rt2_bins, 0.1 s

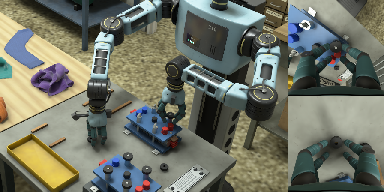R 573 -101 17, 0 0 -100, -50 -87 0, 39, tips 18 -28 131, 19 27 131, -19 27 131, -19 -26 131. L 362 71 109, 0 0 -100, -58 82 0, 25, tips 18 20 132, 19 -21 132, -19 -18 131, -19 18 131. Base. Camera 1442 818 1125, -63 -52 -58, -68 73 9

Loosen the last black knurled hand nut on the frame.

0 128 128 128 128 128 128 167 128 128 128 128 128 128 128 128 128 128 128 128 128 128 128 128 128 128 238 129 117 122 128 144 117 128 144 118 128 113 118 128 128 128
